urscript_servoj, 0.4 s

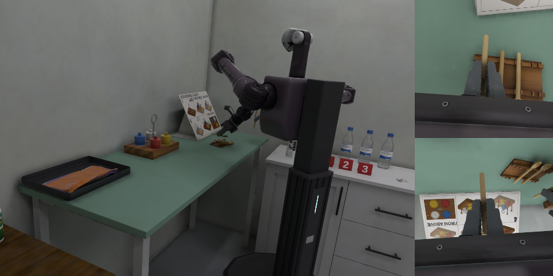R joints 96 80 -95 133 -45 -6 98, 477 -168 157, 53 47 -71, -67 74 0, 7. L joints 118 2 -129 117 -74 -24 46, 487 87 75, 66 24 -71, 36 -93 3, 7. Torso joints 714. Base. Camera -935 1079 489, 82 -52 -25, -52 -85 8
servoj([1.6784, 1.4035, -1.6621, 2.3145, -0.7930, -0.1120, 1.7068]) # right
rq_move(240) # right
servoj([2.0607, 0.0275, -2.2443, 2.0455, -1.2970, -0.4250, 0.7981]) # left
rq_move(240) # left
set_torso([0.714])
set_base([0.000, 0.000, 0.0000])

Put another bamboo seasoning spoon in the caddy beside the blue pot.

rq_move(255) # right
servoj([2.1404, 0.2153, -2.1824, 2.0978, -1.2486, -0.3229, 0.8475]) # left
rq_move(255) # left
set_base([0.000, 0.000, 0.0004])
